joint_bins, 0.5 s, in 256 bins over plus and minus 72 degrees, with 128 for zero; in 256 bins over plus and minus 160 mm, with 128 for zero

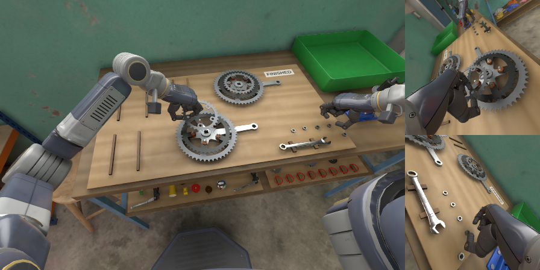R joints 92 84 -97 74 118 -60 -59, 429 -509 30, 0 0 -100, 86 51 0, 13, tips 18 27 107, 17 67 108, 6 43 74, -10 40 66, -21 39 60. L joints 20 61 -63 82 74 -77 -31, 498 -18 58, 1 0 -100, -16 99 0, 11, tips 17 -28 106, 18 -64 108, 6 -44 69, -10 -41 61, -21 -40 56. Torso joints 507. Base. Camera 104 -12 536, 55 -8 -83, -15 -99 0

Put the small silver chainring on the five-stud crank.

128 128 128 128 128 128 128 34 128 128 128 128 128 128 128 128 128 128 128 128 128 128 128 130 124 124 140 129 126 129 21 128 128 128 128 128 128 128 128 128 128 128 128 128 128 128 128 128 128 128
